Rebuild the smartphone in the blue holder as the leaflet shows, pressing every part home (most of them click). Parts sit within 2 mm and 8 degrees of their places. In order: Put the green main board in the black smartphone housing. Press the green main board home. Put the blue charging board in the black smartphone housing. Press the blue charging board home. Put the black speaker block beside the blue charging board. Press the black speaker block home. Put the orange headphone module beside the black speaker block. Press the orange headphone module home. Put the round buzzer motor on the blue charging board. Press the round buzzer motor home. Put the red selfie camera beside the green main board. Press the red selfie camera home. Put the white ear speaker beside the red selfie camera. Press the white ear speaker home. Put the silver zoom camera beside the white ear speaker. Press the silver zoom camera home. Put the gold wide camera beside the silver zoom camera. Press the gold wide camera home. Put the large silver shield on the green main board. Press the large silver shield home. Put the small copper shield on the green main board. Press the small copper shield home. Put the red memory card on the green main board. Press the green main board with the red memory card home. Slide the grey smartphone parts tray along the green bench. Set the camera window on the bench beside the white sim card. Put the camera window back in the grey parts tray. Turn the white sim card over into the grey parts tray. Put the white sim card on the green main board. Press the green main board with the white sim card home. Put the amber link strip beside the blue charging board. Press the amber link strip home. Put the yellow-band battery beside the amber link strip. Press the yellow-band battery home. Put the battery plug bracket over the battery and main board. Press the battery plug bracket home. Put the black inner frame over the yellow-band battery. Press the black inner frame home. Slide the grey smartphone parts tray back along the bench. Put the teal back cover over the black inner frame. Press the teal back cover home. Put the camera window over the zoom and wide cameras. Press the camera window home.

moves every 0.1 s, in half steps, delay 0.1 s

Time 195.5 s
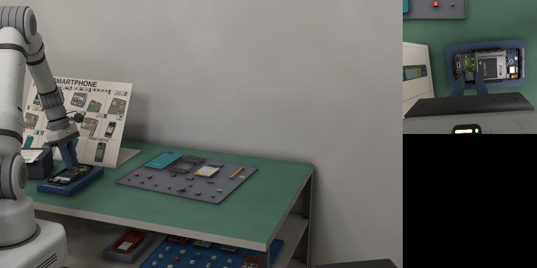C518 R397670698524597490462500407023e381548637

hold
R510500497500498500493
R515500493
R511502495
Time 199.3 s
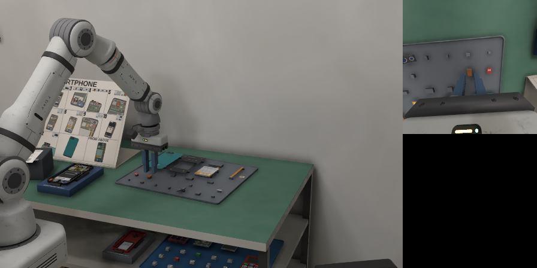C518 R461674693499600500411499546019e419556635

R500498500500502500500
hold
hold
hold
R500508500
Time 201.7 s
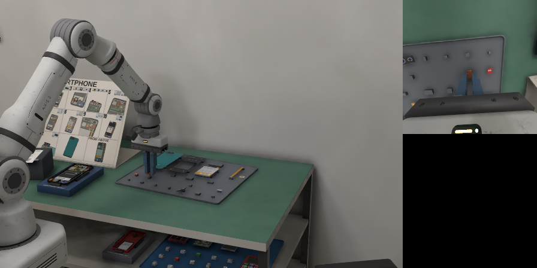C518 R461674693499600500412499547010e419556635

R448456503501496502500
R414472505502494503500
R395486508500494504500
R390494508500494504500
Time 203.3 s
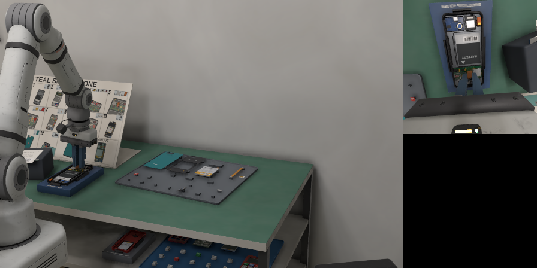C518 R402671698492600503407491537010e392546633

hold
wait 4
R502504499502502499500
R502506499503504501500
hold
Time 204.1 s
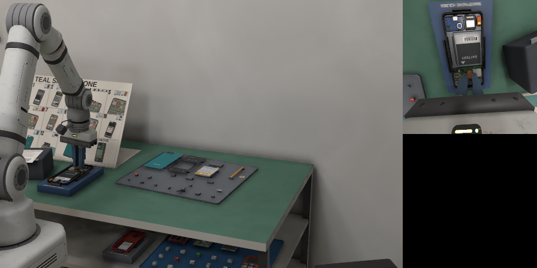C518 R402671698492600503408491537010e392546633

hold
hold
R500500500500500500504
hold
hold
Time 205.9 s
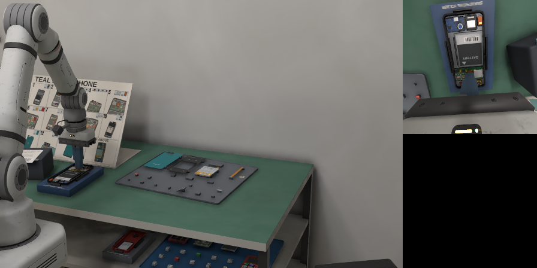C518 R402672697500600500408500539000e390546633

R500510500
R500512500
R500514500
R500516500
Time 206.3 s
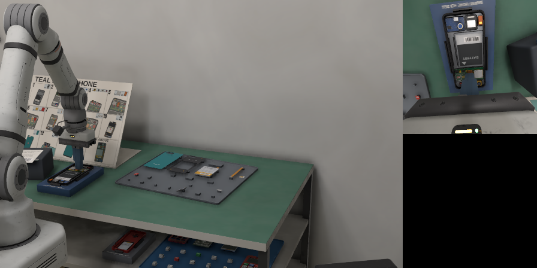C518 R402672697500600500408500539000e390546634

hold
hold
R500502500
R500490500
R500474500
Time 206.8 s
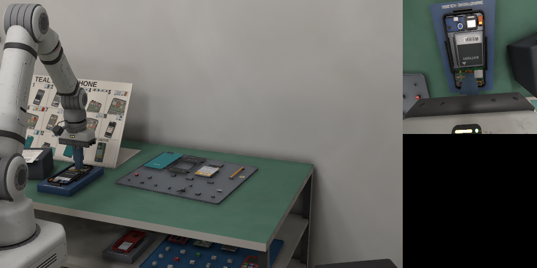C518 R402672697500600500408500539000e390546633

R507464500502498499500
R535470500500490500500
R564482501500482500500
R589492500500476500500
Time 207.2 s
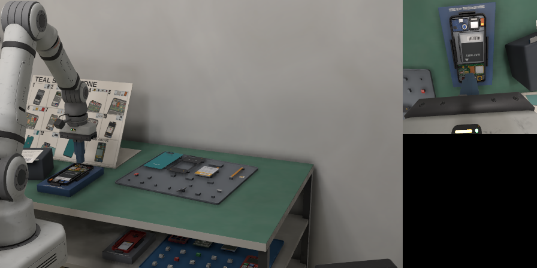C518 R408666697500600500406500534000e392544630

R600496500500470500500
R608498500500468500500
R608500500500470500500
R608500500500470500500
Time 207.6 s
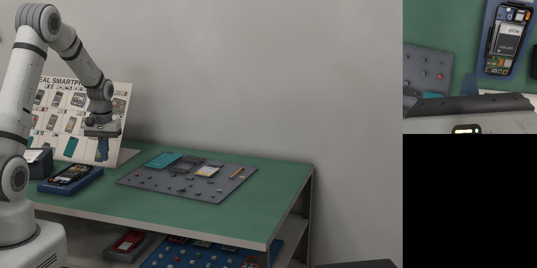C518 R427665697499600500401499515000e400546631

R608500500499468498500
R608500500501468497500
R608500500502470499500
R608500500500470500500
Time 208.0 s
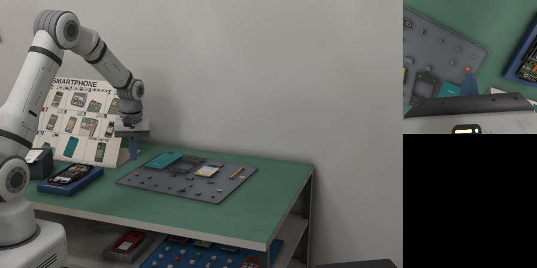C518 R450665697499600500400499492000e411551633

R608500500499468498500
R608500500501468497500
R608500500502470499500
R608500500500470500500
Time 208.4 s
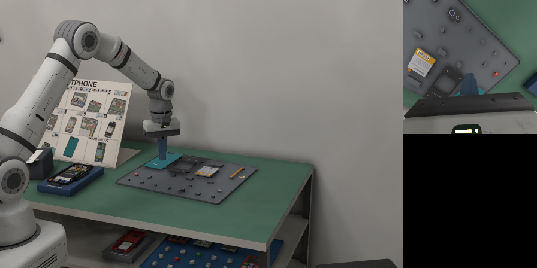C518 R474665697499600500405499468000e424558635

R608502500499470498500
R608500500501470497500
R608500500502470499500
R608500500500468500500
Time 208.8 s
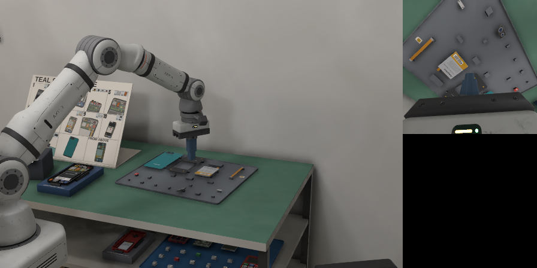C518 R497665697499600500415500448000e437570637

R606502501499470498500
R599502501501472497500
R592502501502474499500
R578504502502478499500
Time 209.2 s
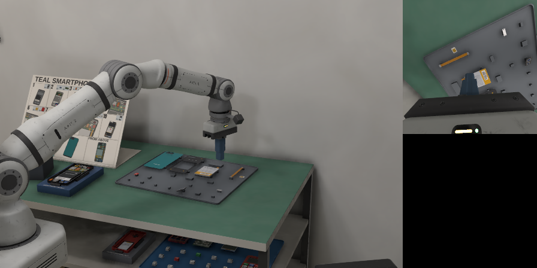C518 R522665697499600500431500428000e453594639

R558508502500484500500
R536508502500490500500
R516506500
hold
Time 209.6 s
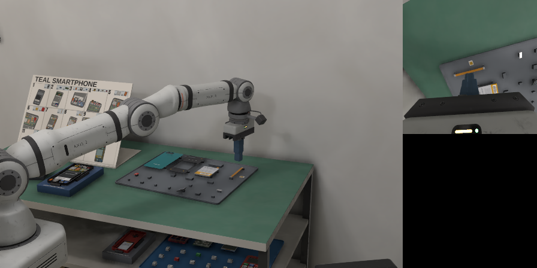C518 R533666697499600500439500421000e459616641

hold
hold
hold
Re496492500
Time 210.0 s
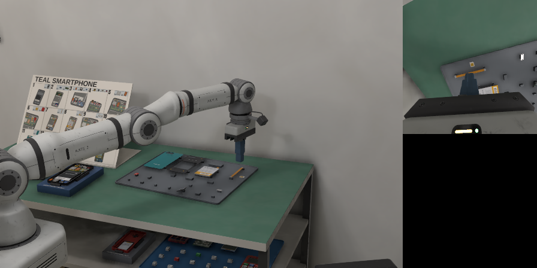C518 R533666697499600501439500421000e460619641

R502500499
hold
hold
hold
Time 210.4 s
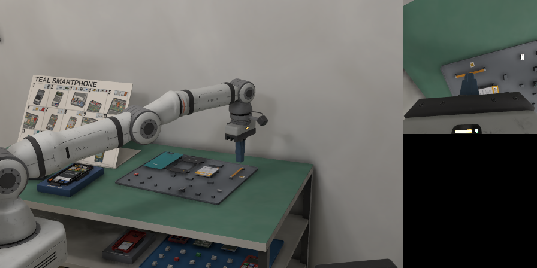C518 R533667696499600501439500421000e460618641

hold
hold
R500500500499498498500e500484500
R503500501e497494499
Re500512500
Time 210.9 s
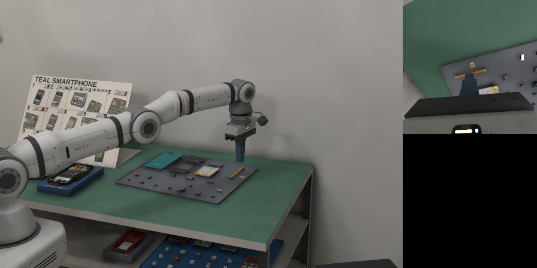C518 R534667697500600500440500420000e460617641

R502502499
hold
R501500497500498500500
hold
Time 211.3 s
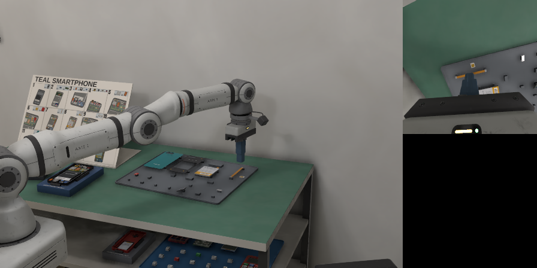C518 R534667697500600500440500420000e460619641

hold
hold
Re496490498
hold
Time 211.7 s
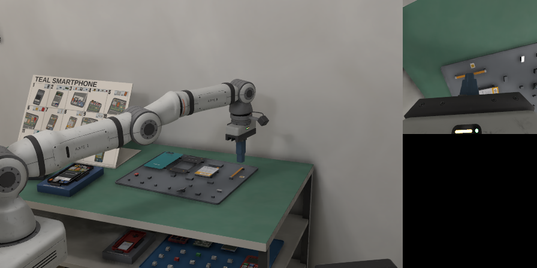C518 R534667696500600500441500420000e460619641

R500498500503500501500
hold
hold
hold
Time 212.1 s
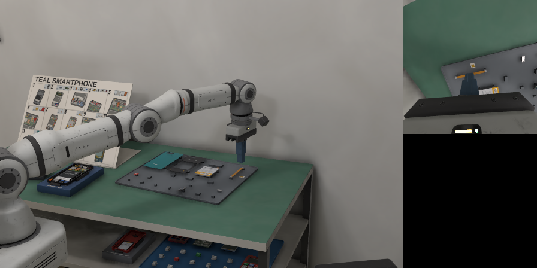C518 R534667696500600501441501420000e460617640

hold
R510510501504500495500
R517520501509498492500
R516522500509498492500
R514524501508498493500
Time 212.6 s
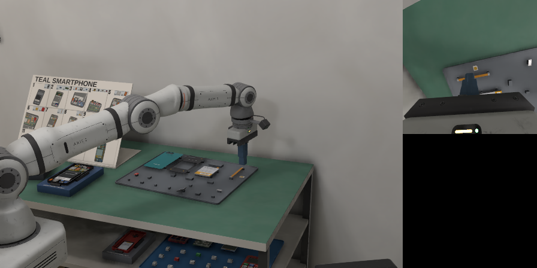C518 R536670697503600505441506419000e459610639

R509522504
R503516501
R500510500
hold
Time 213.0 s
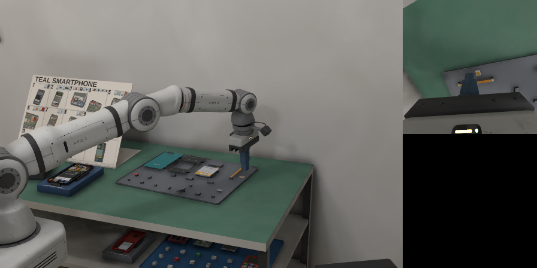C518 R538674697505600508442509419000e460608638

R500500500
hold
hold
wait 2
R500508500
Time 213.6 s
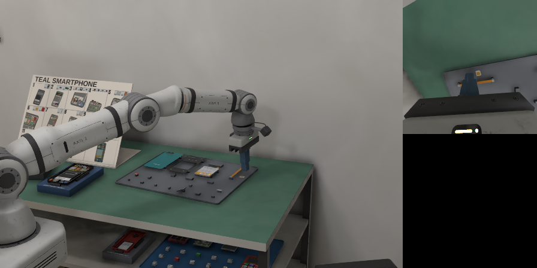C518 R538674697505600508442509419000e460608638

R500516500
R500520500
R500516500
R500510500
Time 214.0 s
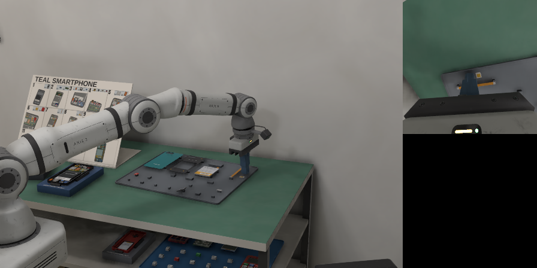C518 R538678697505600508442509419000e460610638

R500508500
hold
R499502498
R497502495
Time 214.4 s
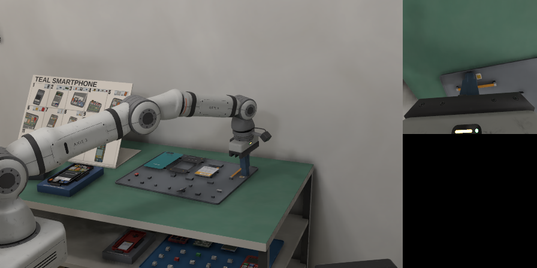C518 R538679697506600508442510419000e460610638

R494502490
R489502486501498502500
R487502482
R490502483500500500500
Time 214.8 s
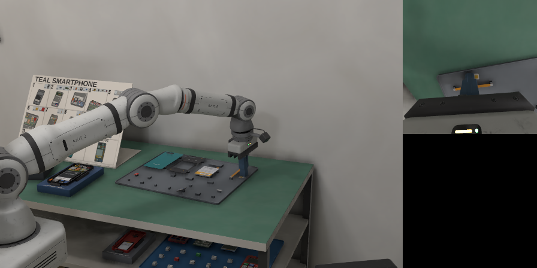C518 R536679695505599509443510419000e459603637

R490502483
R489502481
R487502482
R488502484
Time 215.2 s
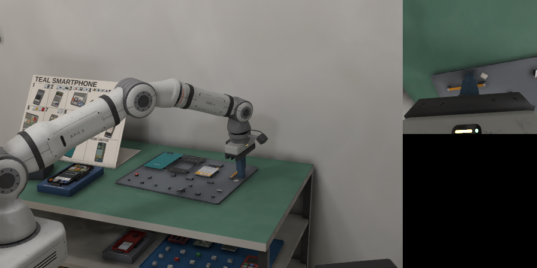C518 R534679692505599509442510419000e458597635

R490502483
R490502483
R489502481
R490502483
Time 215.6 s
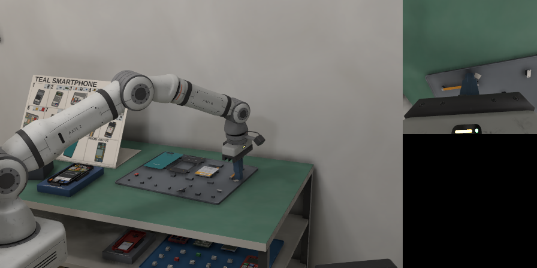C518 R532679689505599509442510419000e456592634

R491502485
R492502486
R492500486
R497494495
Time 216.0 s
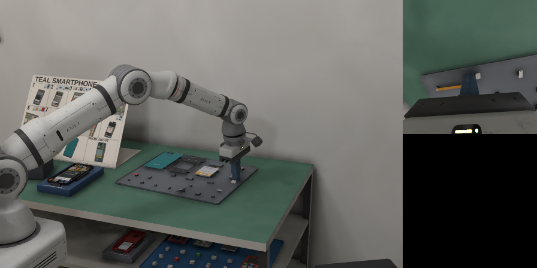C518 R530679686506599509442510419000e455587632

R501484502
R502476503
R501472502
R500482500
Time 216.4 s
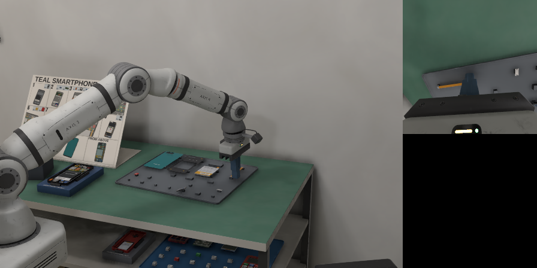C518 R530675685505600508442510419000e455586631

hold
hold
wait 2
R500486500
R496476500
